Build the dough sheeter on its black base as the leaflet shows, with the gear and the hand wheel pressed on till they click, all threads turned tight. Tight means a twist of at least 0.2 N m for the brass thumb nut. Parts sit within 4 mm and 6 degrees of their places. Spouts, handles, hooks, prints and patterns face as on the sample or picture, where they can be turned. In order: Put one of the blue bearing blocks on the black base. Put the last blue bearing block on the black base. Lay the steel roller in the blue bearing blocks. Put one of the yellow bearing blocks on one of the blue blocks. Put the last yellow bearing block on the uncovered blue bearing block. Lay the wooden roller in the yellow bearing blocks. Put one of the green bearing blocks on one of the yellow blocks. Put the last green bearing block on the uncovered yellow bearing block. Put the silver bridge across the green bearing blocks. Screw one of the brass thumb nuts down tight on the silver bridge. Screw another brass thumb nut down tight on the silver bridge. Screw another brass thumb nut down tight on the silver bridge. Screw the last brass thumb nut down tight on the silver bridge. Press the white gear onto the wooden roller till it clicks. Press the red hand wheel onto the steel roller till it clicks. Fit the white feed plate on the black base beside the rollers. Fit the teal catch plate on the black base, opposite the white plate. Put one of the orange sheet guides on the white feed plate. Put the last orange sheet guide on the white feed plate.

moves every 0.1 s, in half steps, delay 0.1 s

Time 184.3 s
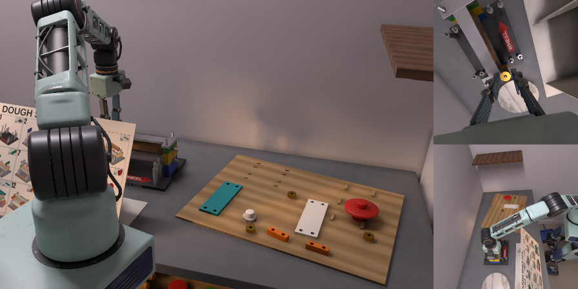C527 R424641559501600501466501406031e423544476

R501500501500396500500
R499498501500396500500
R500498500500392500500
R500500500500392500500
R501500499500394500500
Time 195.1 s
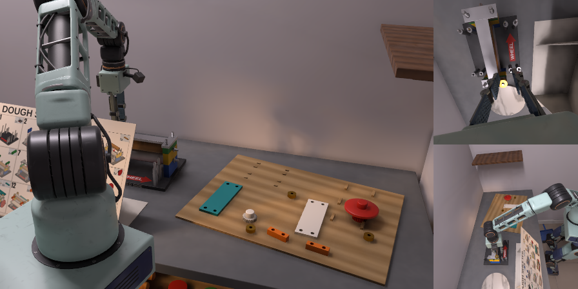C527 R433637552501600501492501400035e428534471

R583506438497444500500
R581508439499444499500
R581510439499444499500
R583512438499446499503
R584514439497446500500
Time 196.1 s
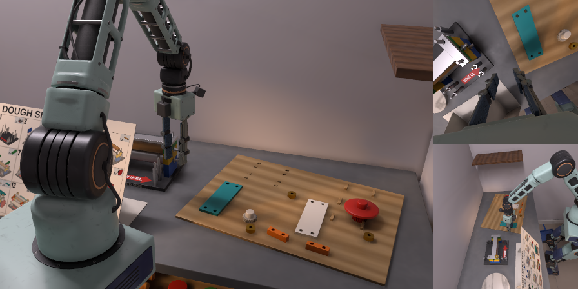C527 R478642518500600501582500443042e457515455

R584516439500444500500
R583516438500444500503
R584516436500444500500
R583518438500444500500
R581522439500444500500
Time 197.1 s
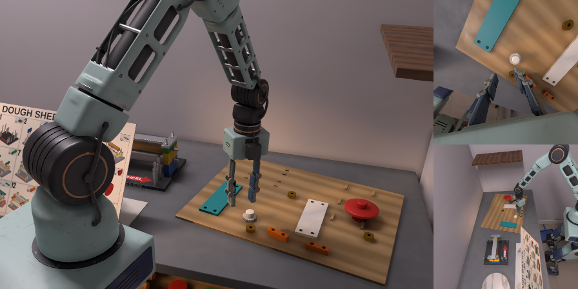C527 R524655483499600500589501545048e493519439

R517534488500488497500
R506522497
R500512500
hold
hold
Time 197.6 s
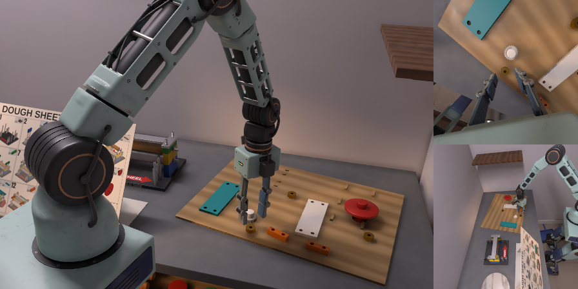C527 R528662481500600500585500553048e496522440

hold
hold
R499514499500504500500
R497528497500506500500
R499536499499506501500
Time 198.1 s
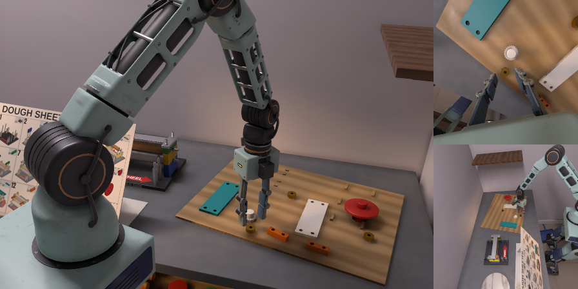C527 R527664481500600500586500551048e496523440

R500534500
R500526500
R499514499
R500506500
hold
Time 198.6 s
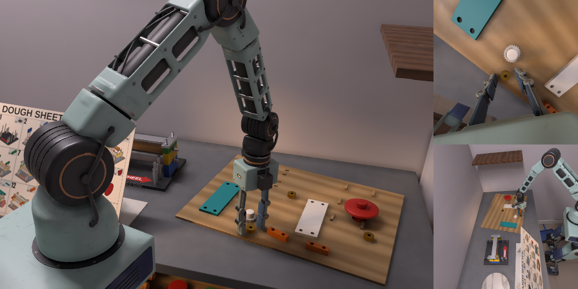C527 R527671481500600500587500549048e499528444

hold
R500500500501500499460
R500500500500500500460
R499500499500500500460
R500500500500500500462
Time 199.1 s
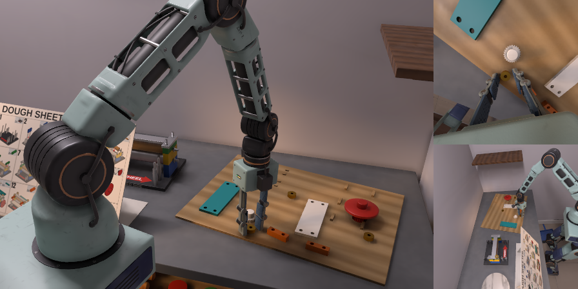C527 R527671481500600500587500549025e499528444

hold
hold
hold
hold
R500476500
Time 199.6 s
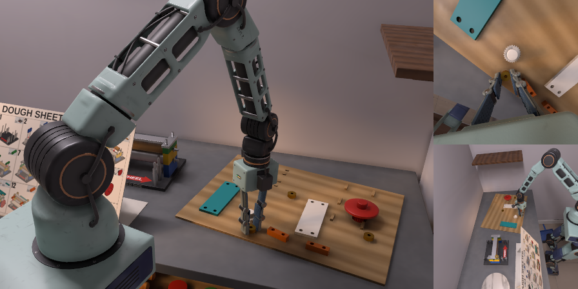C527 R527671481500600500587500549024e499528444

R497448503500496500500
R489420512500490500500
R480406522500482500500
R470406535500470500500
R458414548500460500500
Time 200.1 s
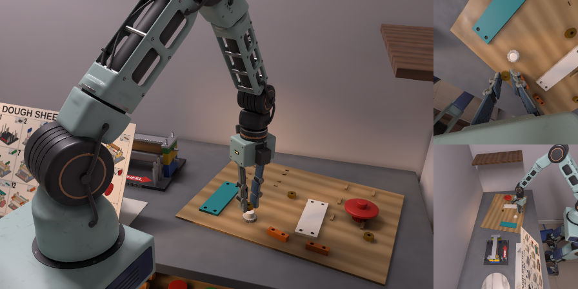C527 R524653484501600500581499558024e493518438

R447430560499450501500
R440442567499442501500
R437456570501440501500
R437466570503440500500
R436476572501440501500
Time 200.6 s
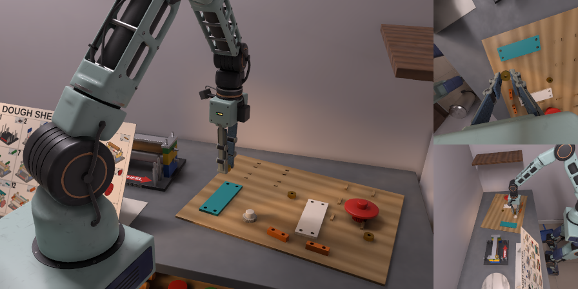C527 R507635503501600500537500593024e484513438

R436482572500440500500
R436486572500440500500
R436486572501440501500
R437488570501440501500
R434490570503438500500
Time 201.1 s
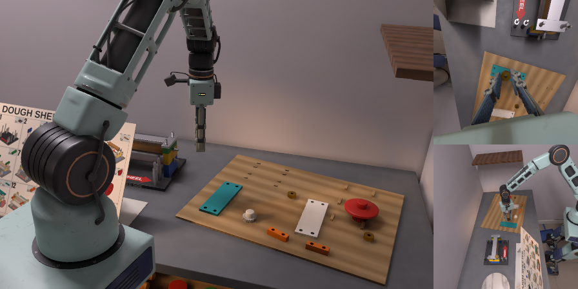C527 R491631521500600500485500599024e483517445

R434490570503438500500
R435492573503438500500
R436496572500440500500
R440500567500442500500
R447510557503450500500
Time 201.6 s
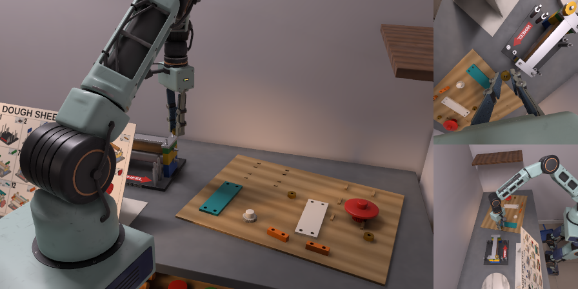C527 R472629542501600499429501571024e479529461

R462518541503464500500
R481520523503480500500
R493518507
R501512499
hold
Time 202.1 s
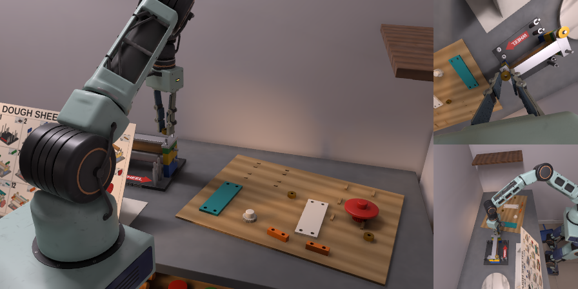C527 R467634548501600501418500557024e478534466

hold
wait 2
R499506499
R500514497
R500518497
R501518499
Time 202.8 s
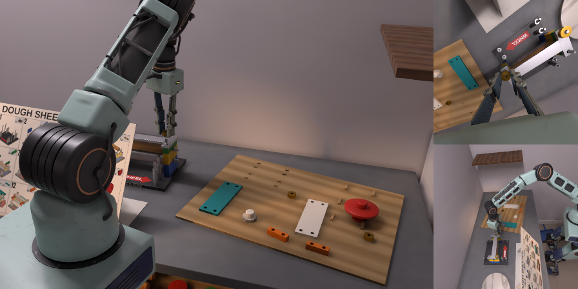C527 R467635548501600501418500557024e478535466

R500520500
R500520500
R500516500
R500512500
R500506500
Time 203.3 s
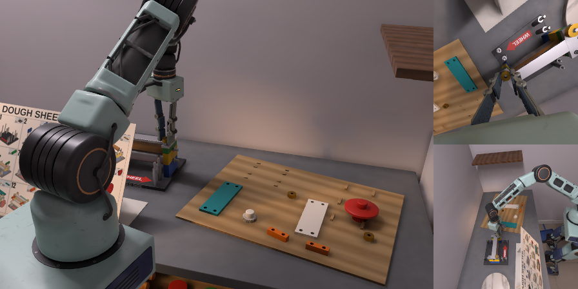C527 R467640547501600501418500557024e478536467

hold
hold
R500502500500522500500
R500502500500550500500
R500502500500578500500
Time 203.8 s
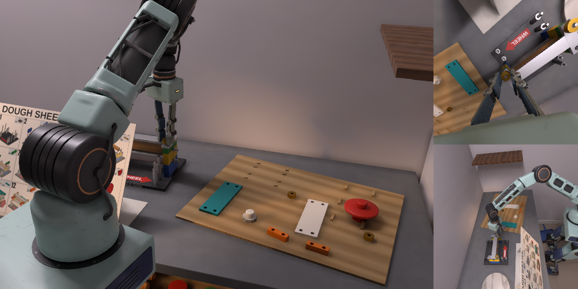C527 R467641547501600501425500566024e478536468

R500502500500598500500
R500502500500606500500
R500502500500606500500
R500502500500610500500
R500502500500610500500
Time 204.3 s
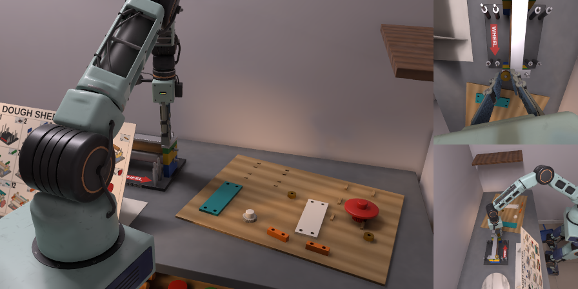C527 R467641547501600501520499598024e469533469

R499502501500608500500
R499502501500608500500
R499502501500606500500
R499502501500610500500
R499502501500608500500
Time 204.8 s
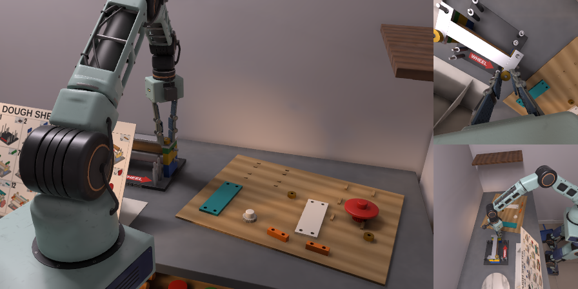C527 R467641547501600501590499543024e463532469

R499502501500606500500
R499504501500608500500
R499504501500608500500
R499504501500608500500
R499504501500610500500
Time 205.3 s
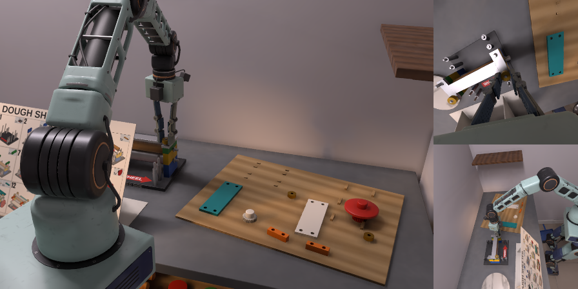C527 R467641547501600500584499446024e455531471

R499504501501610499500
R499504501501608499500
R499504501500608500500
R499504501500608500500
R499504501501608499500
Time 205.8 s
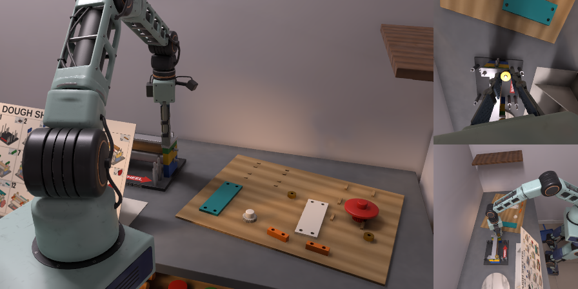C527 R467641547501600500497500400024e447532472

R499504501501604499500
R499504501501586499500
R499504501501562499500
R499504501501534499500
hold
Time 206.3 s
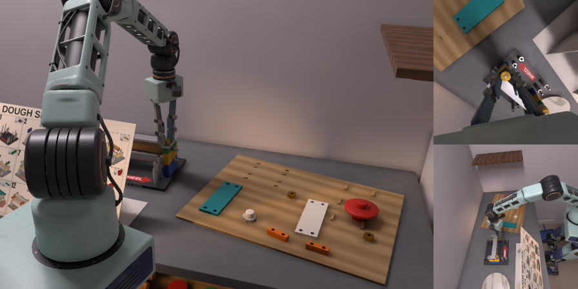C527 R467641547501600500426501432024e440534473

hold
R499504501501490499510
R499504501500476500507
R499504501500456500500
R500502500500436500500
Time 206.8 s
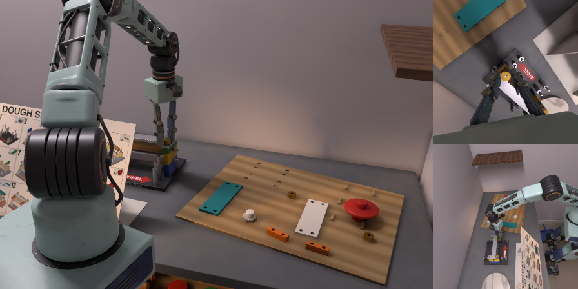C527 R467641547501600500434501425031e441534473

R500498500501416499500
R500498500500404500500
R500500500500398500500
R501500499500398500500
R500500500500396500500
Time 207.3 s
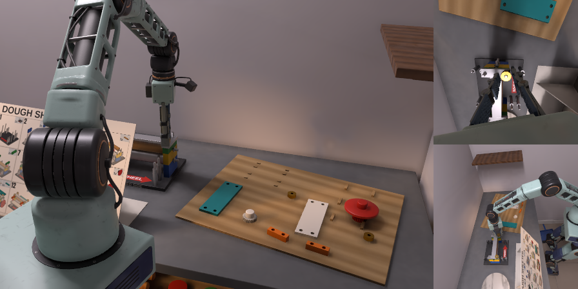C527 R467641547501600501512501401031e446532472

R500500500500396500500
R500500500499398501500
R500500500499398501500
R500500500500396500500
R500500500500396500500
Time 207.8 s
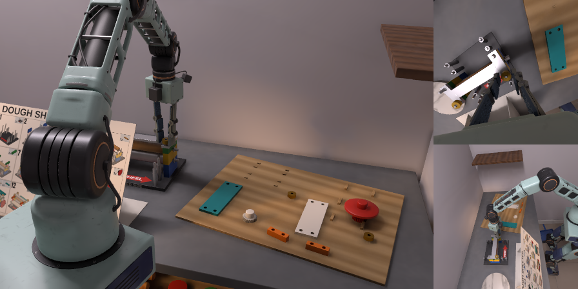C527 R467641547501600501593499464031e456531470

R500498500500398500500
R500500500500396500500
R500500500500396500500
R500500500500398500500
R500500500500398500500
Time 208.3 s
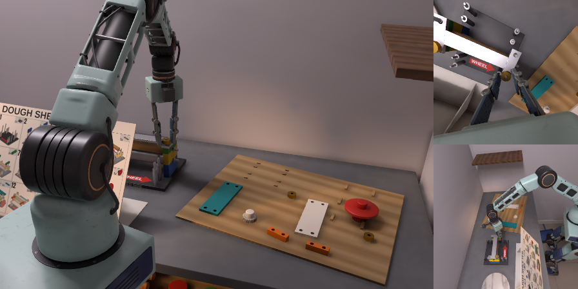C527 R467641547501600501587498548031e462532470

R501500499500396500500
R501500499500396500500
R500502500500398500500
R500502500500398500500
R500500500500396500500
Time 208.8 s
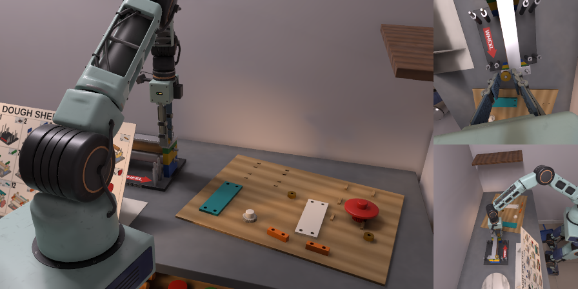C527 R467641547501600501509499600031e470533469

R500498500500398500500
R500500500500398500500
R500500500500398500500
R500500500500400500500
R500500500500418500500
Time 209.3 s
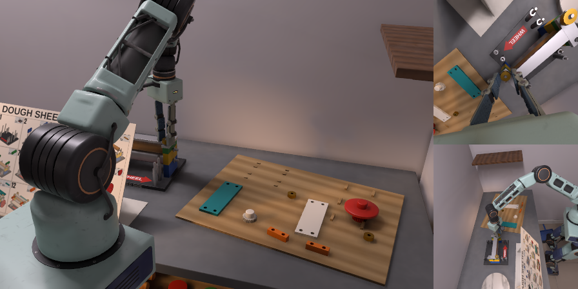C527 R467641547501600501417501556031e479537468

R500500500500442500469
R500500500500476500500
R500500500500510500500
R500500500500542500500
R500502500500564500500
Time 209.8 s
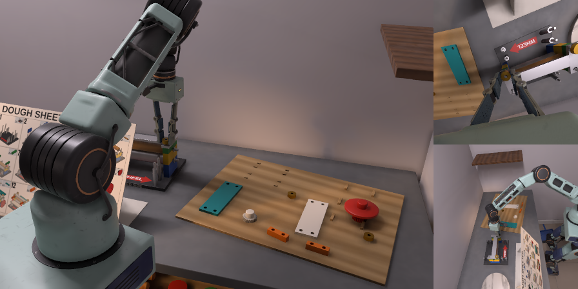C527 R467641547501600501409501541025e480538468

R500502500500582500500
R500502500500596500500
R500502500500600500500
R500502500500604500500
R500502500500604500500
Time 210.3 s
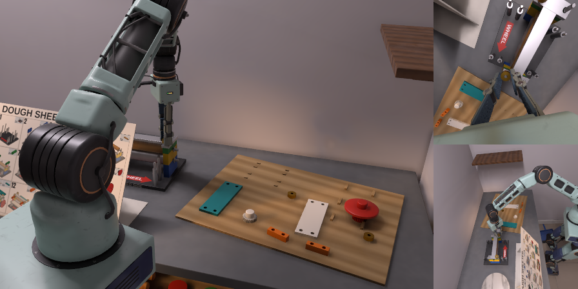C527 R467641547501600501470500595024e474535468

R500502500500604500500
R499502501500602500500
R499502501500604500500
R499502501500602500500
R499502501500602500500
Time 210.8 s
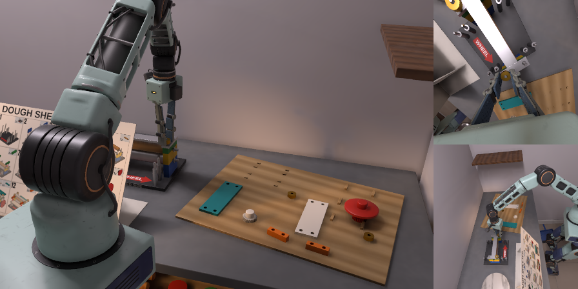C527 R467641547501600501562499578024e467532469

R499502501500602500500
R499502501500602500500
R499502501500604500500
R499502501500604500500
R499502501500602500500
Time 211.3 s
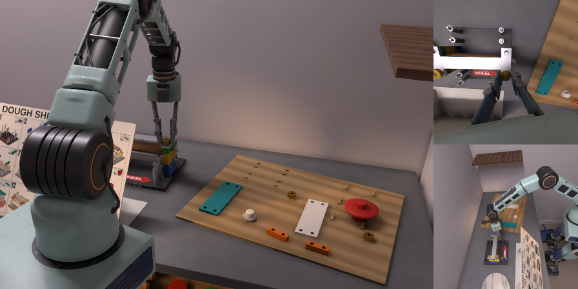C527 R467641547501600501600499493024e459531470

R499504501500604500500
R499504501500604500500
R499504501500602500500
R499504501500604500500
R499504501500602500500
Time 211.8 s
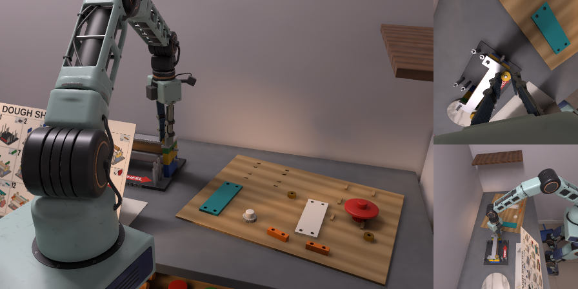C527 R467641547501600501550500414024e451531471

R499504501500604500500
R499504501500602500500
R499504501501602499500
R499504501501600499500
R499504501500582500500
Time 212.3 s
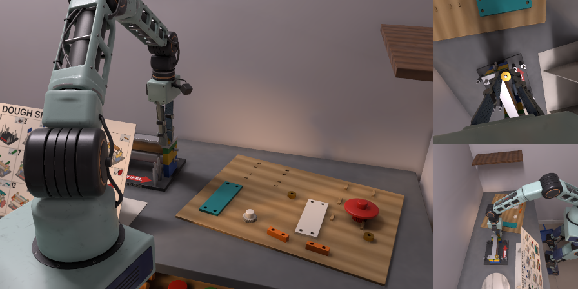C527 R467641547501600500448501414024e442533473

R499504501501560499500
R499504501501534499500
hold
hold
R499504501500490500510
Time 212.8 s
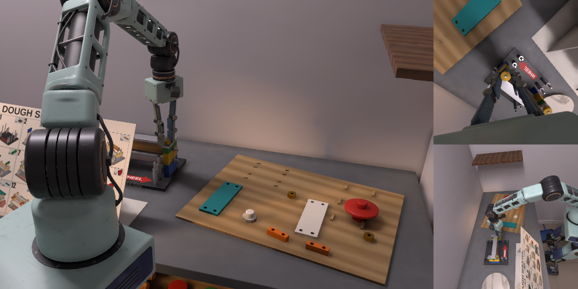C527 R467641547501600500426501433024e440534473

R499504501500476500507
R499504501500456500500
R501500499500436500500
R501498499500416500500
R500498500500404500500
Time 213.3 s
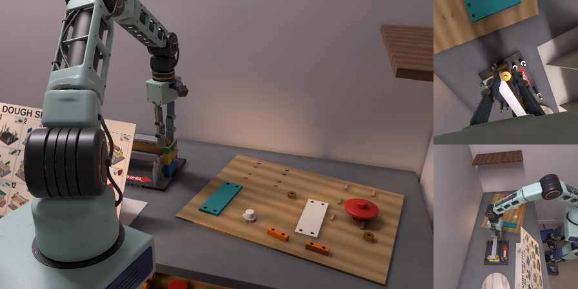C527 R467642547501600500457501410031e442533473

R500500500500398500500
R501500499500396500500
R501500499500398500500
R500500500500398500500
R500500500500396500500
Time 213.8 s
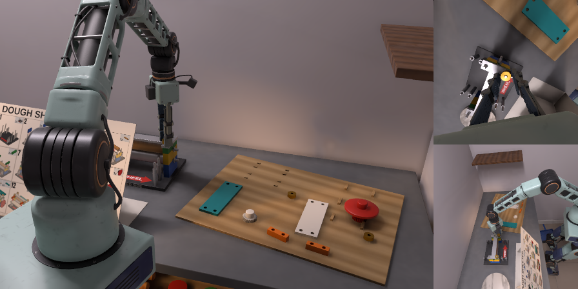C527 R467641547501600501549500413031e450531471

R500500500499396501500
R500500500499398501500
R500500500500396500500
R500500500500398500500
R500500500500398500500
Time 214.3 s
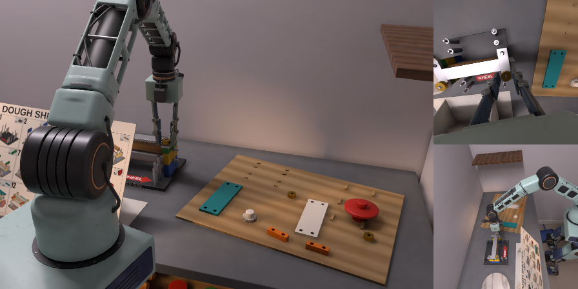C527 R467641547501600501600499492031e458531470

R501500501500396500500
R500500500500398500500
R500500500500398500500
R501500499500396500500
R501500499500398500500
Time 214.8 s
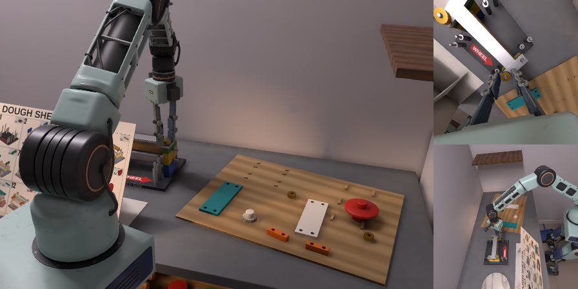C527 R467641547501600501563499578031e465532469

R500500500500396500500
R500500500500396500500
R500500500500398500500
R500500500500398500500
R500500500500398500500
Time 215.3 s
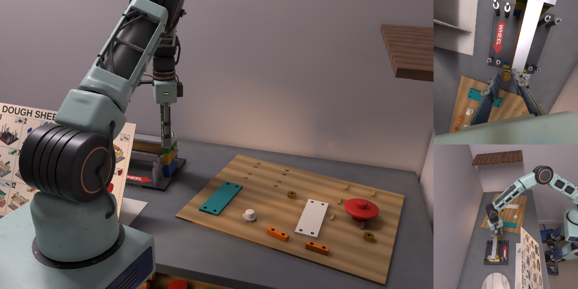C527 R467641547501600501470500596031e473534468

R500500500500398500500
R500500500500398500500
R500500500500418500500
R500500500500440500469
R500500500500476500500
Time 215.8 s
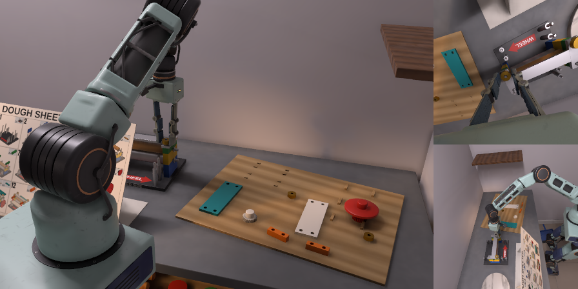C527 R467641547502600501408501539031e479538468

R500500500500510500500
R500500500500542500500
R500500500500564500500
R500500500500584500500
R500502500500596500500
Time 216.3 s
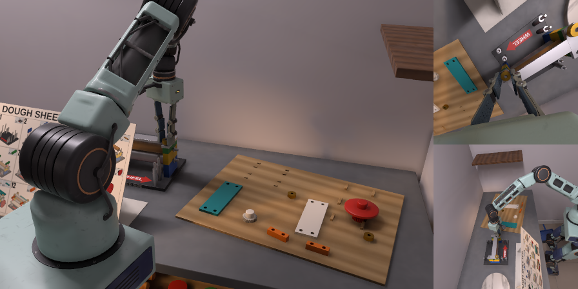C527 R467641547501600501429501571024e477536468

R500502500500602500500
R500502500500602500500
R500502500500604500500
R500502500500604500500
R499502501500602500500
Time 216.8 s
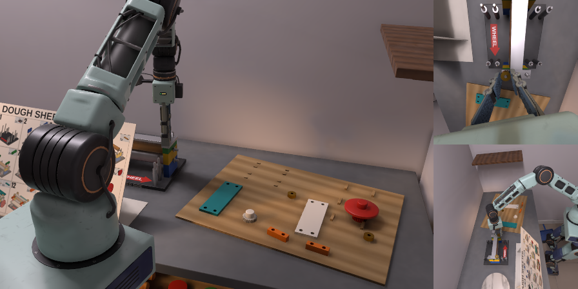C527 R467641547501600501518499598024e470533469

R499502501500604500500
R499502501500604500500
R499502501500602500500
R499502501499604499500
R499502501499604499500
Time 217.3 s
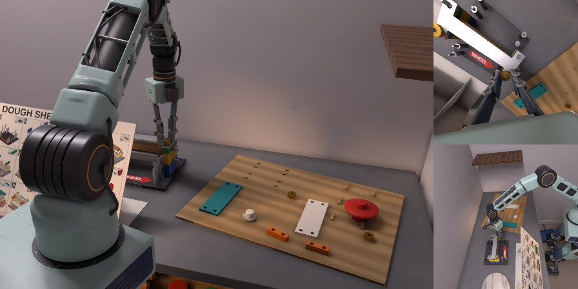C527 R467641547501600501592499540024e462532470

R499502501500602500500
R499502501501604499500
R499502501501604499500
R499502501500602500500
R499502501500604500500
